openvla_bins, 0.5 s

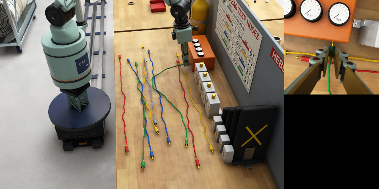R 256 -194 1807, 17 74 65, 8 65 -76, 13. Base. Camera 1895, -4 -76 -65

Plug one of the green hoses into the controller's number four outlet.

144 127 129 127 129 128 0 128 128 128
